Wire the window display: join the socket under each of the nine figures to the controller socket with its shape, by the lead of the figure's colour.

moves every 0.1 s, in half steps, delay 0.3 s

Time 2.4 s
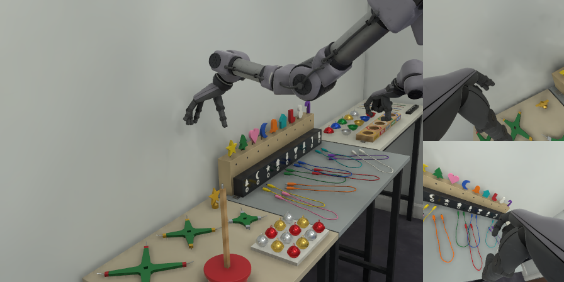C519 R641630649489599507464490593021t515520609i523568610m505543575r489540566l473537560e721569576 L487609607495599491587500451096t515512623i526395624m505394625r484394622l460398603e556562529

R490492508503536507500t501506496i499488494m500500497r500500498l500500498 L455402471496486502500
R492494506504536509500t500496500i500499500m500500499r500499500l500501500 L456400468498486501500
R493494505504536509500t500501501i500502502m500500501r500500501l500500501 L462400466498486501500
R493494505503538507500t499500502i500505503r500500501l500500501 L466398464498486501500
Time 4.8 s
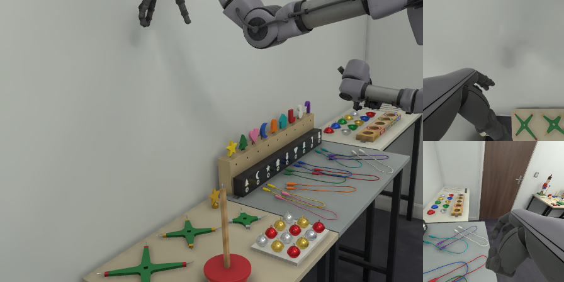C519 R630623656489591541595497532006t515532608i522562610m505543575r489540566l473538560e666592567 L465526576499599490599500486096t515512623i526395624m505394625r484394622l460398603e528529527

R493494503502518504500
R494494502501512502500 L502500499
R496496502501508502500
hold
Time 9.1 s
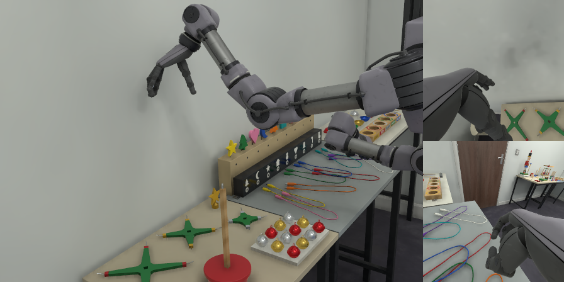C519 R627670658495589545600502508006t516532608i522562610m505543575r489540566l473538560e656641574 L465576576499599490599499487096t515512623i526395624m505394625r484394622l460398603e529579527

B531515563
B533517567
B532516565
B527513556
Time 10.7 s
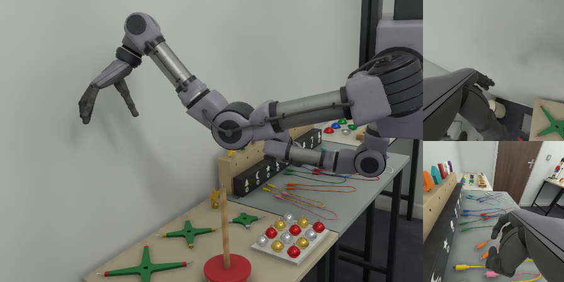C519 R559670651482589541593502538006t516532608i522562610m505543575r489540566l473538560e613641580 L430576523502599490598499518096t515512623i526395624m505394625r484394622l460398603e506579496

R487548510
R482560514
R481568517
R479570517
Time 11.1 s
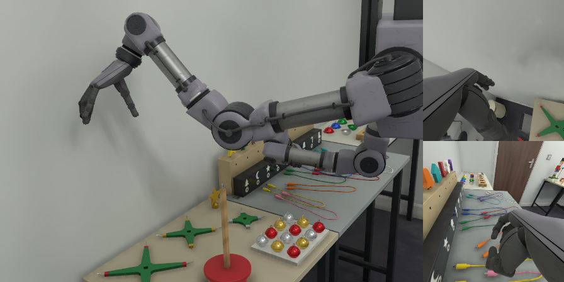C519 R559673651482589541593501538006t516532608i522562610m505543575r489540566l473538560e612641580 L430576523502599490598499518096t515512623i526395624m505394625r484394622l460398603e506579496

R480560515
R481548512
R487534510
R492522508
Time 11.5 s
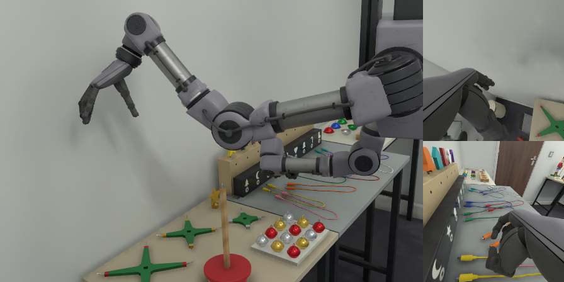C519 R555686654482589541593501538006t516532608i522562610m505543575r489540566l473538560e608640582 L430576523502599490598500518096t515512623i526395624m505394625r484394622l460398603e506579496

R495512504
R496508502
hold
hold
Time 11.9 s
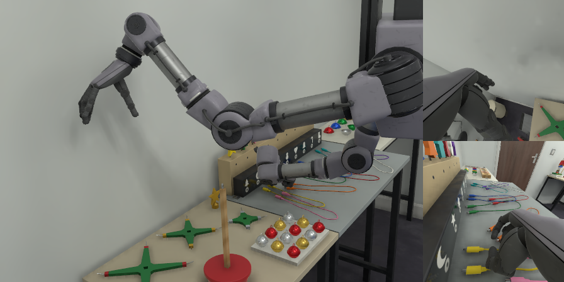C519 R552694656482589541593501538006t516532608i522562610m505543575r489540566l473538560e604639584 L430576523502599490598500518096t515512623i526395624m505394625r484394622l460398603e506579496

hold
R499504507
R494512516500498500500
R490520522500496500500
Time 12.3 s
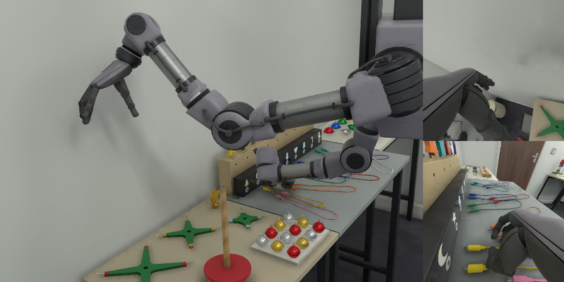C519 R551695657482589541593502538006t516532608i522562610m505543575r489540566l473538560e603638584 L430576523502599490598499518096t515512623i526395624m505394625r484394622l460398603e506579496

R489524520
R493520514500498500500
R494516507500498500500
R498514501
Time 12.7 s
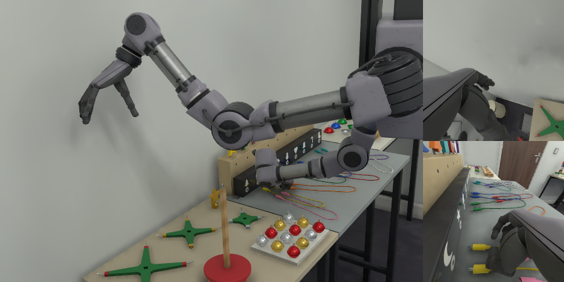C519 R550698660481589541592502539006t516532608i522562610m505543575r489540566l473538560e602638586 L430576523502599490598500518096t515512623i526395624m505394625r484394622l460398603e506579496

R499516498t499499501
R501514497499498498500
R501514497
Rt498498501
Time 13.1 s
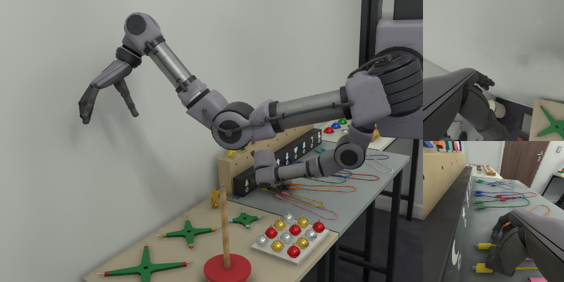C519 R548699662480589541592502540006t517532608i522562610m505543575r489540566l473538560e600637588 L430576523502599490598499518096t515512623i526395624m505394625r484394622l460398603e506579496

hold
hold
Rt498498501
hold
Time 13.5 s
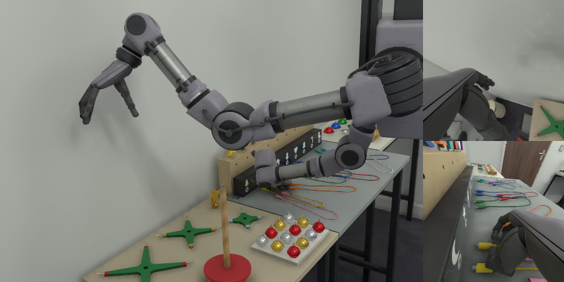C519 R548699662479589540591503541006t516532608i522562610m505543575r489540566l473538560e600637588 L430576523502599490598499518096t515512623i526395624m505394625r484394622l460398603e506579496

Rt497498502
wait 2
R502516495t499503500i500497500
R502518495t500506500i500495500
R502520495
Ri499495500
R502520495500502496500t498497500i500499500
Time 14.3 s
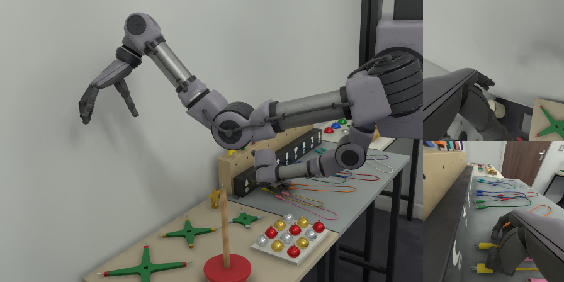C519 R548699662478589540591504541004t516533609i522560610m505543575r489540566l473538560e600637588 L430576523502599490598499518096t515512623i526395624m505394625r484394622l460398603e506579496

Rt499499500i500497498m500500499r500500499l500500499
Rt499501499i500495497m500500497r500500497l500500498
Rt499503499l500500497
Rt499503499m500500497r500500497
